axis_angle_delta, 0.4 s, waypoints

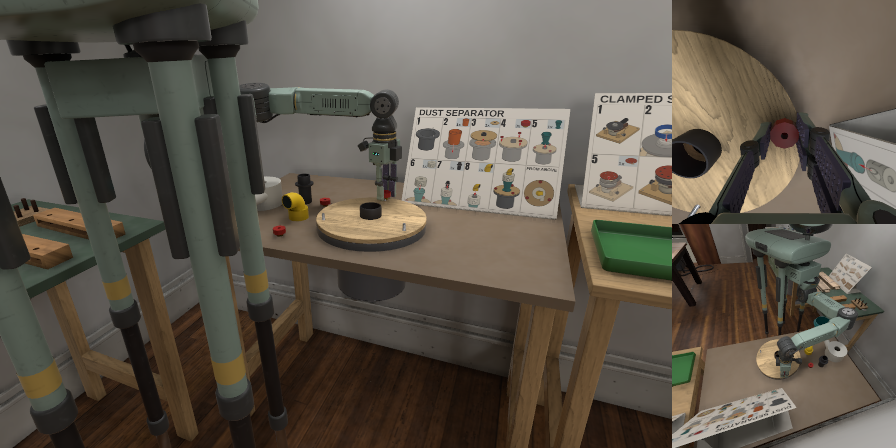R 496 -453 58, 0 0 -100, 75 -66 1, 31. Base. Camera -600 -297 437, 92 -1 -40, -3 -100 -5

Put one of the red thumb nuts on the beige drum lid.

position: -0.4 -0.6 -0.4; rotation: 0.05 0.22 0.97 0.9; gripper: 0.0
base: 0.0 0.0 0.0
